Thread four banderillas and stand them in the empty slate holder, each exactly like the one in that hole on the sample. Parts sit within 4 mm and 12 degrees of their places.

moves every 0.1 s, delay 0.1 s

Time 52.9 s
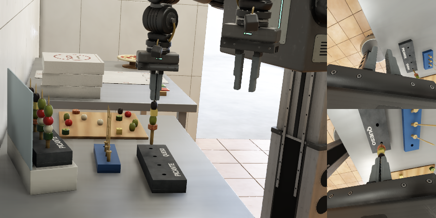C514 R500580596500600500402500482002e465485638 L546552510500600500409500542020e596459482

R499506499
R500506499
R500506500
R500506500
R500507501
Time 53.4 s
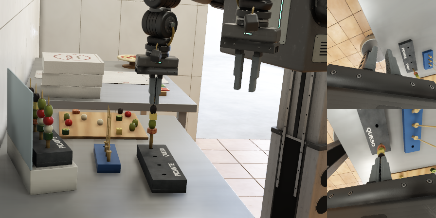C514 R499583595500600500402500482002e465488637 L546552510500600500409500542020e596459482

R500507500
R500507500
R500506500
R500506500
R500506500
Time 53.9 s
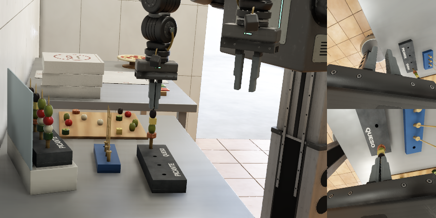C514 R499586595500600500402500482002e464491637 L546552510500600500409500542020e596459482

R500506500
R500506500
R500504500
hold
hold
